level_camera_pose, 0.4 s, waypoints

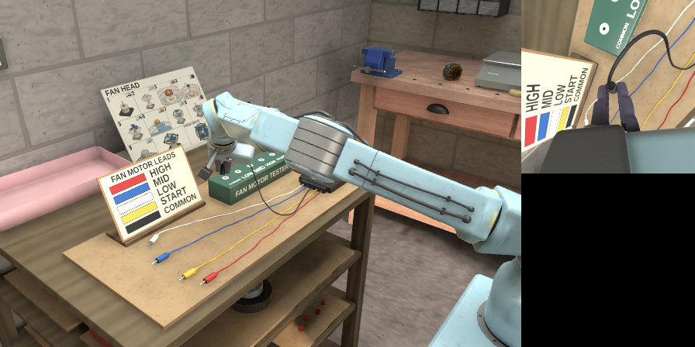R -103 533 1099, -10 89 45, 98 16 -10, 12. Base. Camera 1484, 0 45 89, 100 0 0
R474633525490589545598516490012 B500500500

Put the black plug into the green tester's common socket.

R476635540490572568600506508000
